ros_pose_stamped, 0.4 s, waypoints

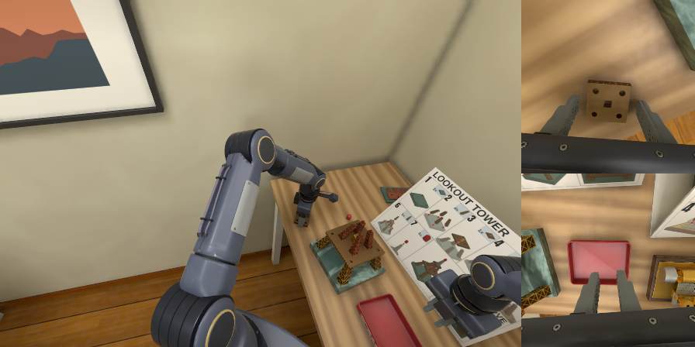R 398 -195 182, 0 0 -100, -58 -82 0, 21. L 572 220 26, -1 0 -100, -97 -24 0, 74. Base. Camera 40 47 801, 58 41 -71, 58 -82 0
right_pose: {position: {x: 0.3980, y: -0.1950, z: 0.1815}, orientation: {x: -0.953, y: 0.303, z: 0.000, w: 0.000}}
right_gripper: {position: 0.0214}
left_pose: {position: {x: 0.5724, y: 0.2196, z: 0.0263}, orientation: {x: 0.789, y: -0.615, z: -0.003, w: 0.001}}
left_gripper: {position: 0.0736}
base: {forward: 0.0000, left: 0.0000, turn_left: 0.000}

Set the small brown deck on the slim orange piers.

right_pose: {position: {x: 0.3980, y: -0.1950, z: 0.1816}, orientation: {x: -0.953, y: 0.303, z: 0.000, w: 0.000}}
left_pose: {position: {x: 0.5722, y: 0.2193, z: 0.0133}, orientation: {x: 0.789, y: -0.615, z: -0.002, w: 0.001}}
